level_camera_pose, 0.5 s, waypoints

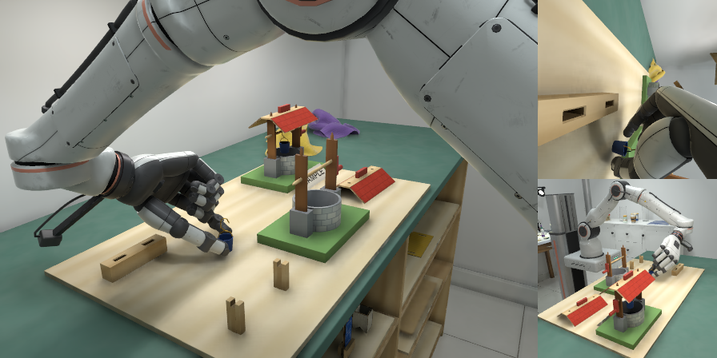R -89 327 625, 75 66 1, -1 -1 100, 23, tips 21 36 177, 22 97 178, 9 62 105, -14 57 94, -30 55 84. Base. Camera 361, -1 34 94, 100 2 0
R478582406575566501499499600023t500500500i500500500m500500500r500500500l500500500 B500500500

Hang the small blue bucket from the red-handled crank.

R478582406580560504496500600023i499499500m500500499r500500499
